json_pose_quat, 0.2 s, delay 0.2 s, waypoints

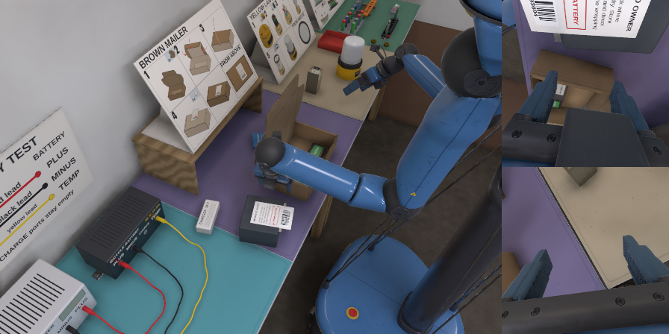R 446 -317 106, 58 12 -80, -21 -93 -30, 94. L 425 234 115, 10 -36 -93, 96 28 0, 72. Base. Camera 50 871 1012, 39 -53 -75, -80 -60 1
{"right": {"position": [0.446, -0.317, 0.106], "rotation": [0.111, -0.938, 0.148, -0.292], "gripper": 0.094}, "left": {"position": [0.425, 0.234, 0.115], "rotation": [0.152, 0.587, 0.787, -0.114], "gripper": 0.072}, "base": [0.000, 0.000, 0.000]}

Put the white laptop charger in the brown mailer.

{"left": {"position": [0.457, 0.279, 0.118], "rotation": [0.148, 0.600, 0.778, -0.114]}}
